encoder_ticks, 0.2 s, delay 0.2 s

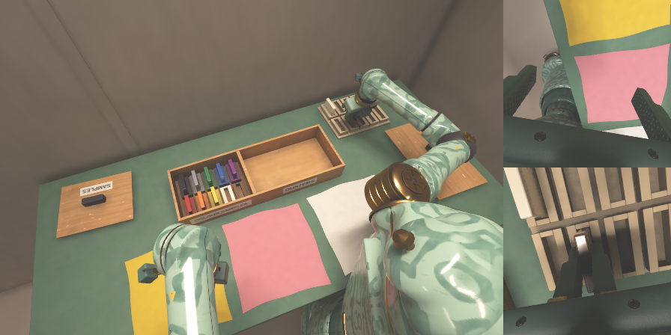R joints 123 146 -98 105 101 -104 56, 86 -696 49, 10 -22 -97, -91 -42 1, 12. L joints 133 4 -101 81 156 -106 106, 474 -32 256, 0 0 -100, 0 -100 0, 110. Torso joints 248. Base. Camera 356 78 870, 8 -54 -84, -99 -9 -4
3442,3708,938,3242,3195,870,2687,12,3559,2096,894,2966,3818,845,3253,110,248,0,0,2048

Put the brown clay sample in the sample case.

3422,3704,955,3246,3216,864,2696,9,3559,2097,894,2966,3818,845,3253,110,248,0,0,2048
